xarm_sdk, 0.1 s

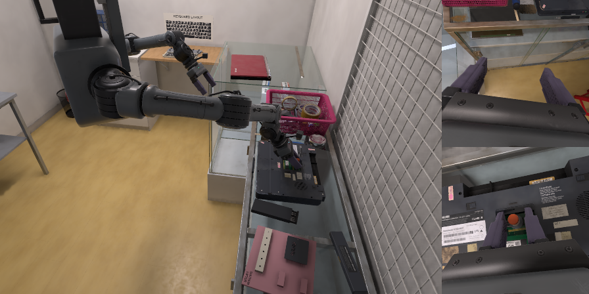R 688 -361 1000, 54 -36 -76, -55 -83 0, 33. L 507 159 1153, 43 -51 -74, -77 -64 0, 94. Base. Camera -7 -1024 1758, 36 71 -60, 90 -43 2
right.set_servo_cartesian([688.0, -360.8, 999.9, -179.8, -40.2, -33.7])
right.set_gripper_position(302)
left.set_servo_cartesian([506.9, 159.4, 1152.6, 179.9, -42.1, -50.0])
left.set_gripper_position(850)
base.move(0.0, 0.0, 0.0)

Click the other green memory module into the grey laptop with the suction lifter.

right.set_servo_cartesian([685.9, -360.4, 989.9, -179.7, -40.0, -33.7])
left.set_servo_cartesian([506.8, 159.8, 1152.7, 179.9, -42.0, -50.0])
base.move(0.0, -0.1, 0.0)
